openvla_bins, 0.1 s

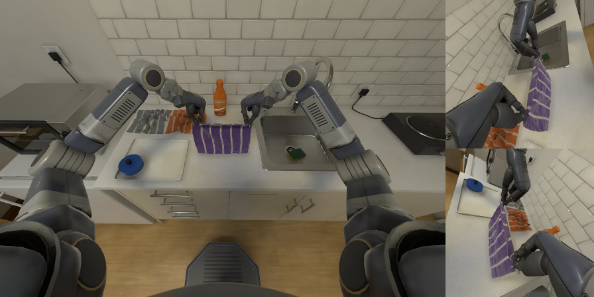R 101 -108 586, 0 62 79, -78 -49 39, 0, tips 14 40 125, 25 49 125, 5 50 125, -10 43 56, -22 42 51. L -97 -109 586, 0 62 79, -78 49 -38, 0, tips 15 -40 125, 16 -53 126, 6 -45 63, -10 -43 56, -22 -42 51. Base. Head 0 52. Camera 1540, 0 -62 -79

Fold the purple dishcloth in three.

128 135 127 128 128 128 0 128 128 128 128 128 128 128 128 128 128 128 128 128 128 128 128 135 127 128 128 128 0 128 128 128 128 128 128 128 128 128 128 128 128 128 128 128 128 128 128 128 128
